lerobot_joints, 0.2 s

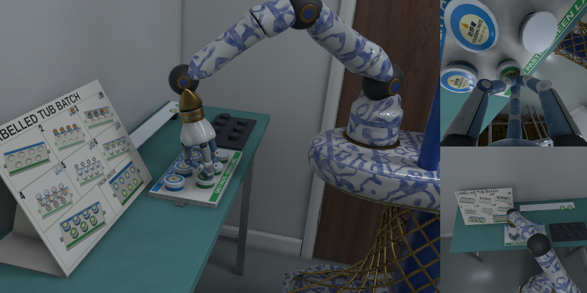R joints -31 50 -10 80 16 66 -163, 494 231 51, -27 1 -96, -96 3 27, 0, tips 0 -2 144, 4 8 145, -5 7 146. Torso joints 500. Base. Camera 308 1246 578, 14 -91 -40, -98 -18 6
{"j1.pos": -30.7, "j2.pos": 50.0, "j3.pos": -9.9, "j4.pos": 80.0, "j5.pos": 15.7, "j6.pos": 65.9, "j7.pos": -163.3, "grip.pos": 0, "thumb_x.pos": 0.0, "thumb_y.pos": -2.1, "thumb_z.pos": 143.6, "index_x.pos": 4.4, "index_y.pos": 7.8, "index_z.pos": 144.8, "middle_x.pos": -5.1, "middle_y.pos": 7.1, "middle_z.pos": 146.4, "t1.pos": 500.5, "forward.pos": 0.0, "left.pos": 0.0, "turn_left.pos": 0.0}

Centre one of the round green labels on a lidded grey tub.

{"j1.pos": -30.8, "j2.pos": 50.2, "j3.pos": -9.8, "j4.pos": 80.3, "j5.pos": 15.7, "j6.pos": 65.4, "j7.pos": -163.3, "grip.pos": 4, "thumb_x.pos": 0.0, "thumb_y.pos": 4.9, "thumb_z.pos": 139.6, "index_x.pos": -4.6, "index_y.pos": 0.8, "index_z.pos": 138.8, "middle_x.pos": 4.9, "middle_y.pos": 0.1, "middle_z.pos": 139.4, "t1.pos": 500.3, "forward.pos": 0.0, "left.pos": 0.0, "turn_left.pos": 0.0}
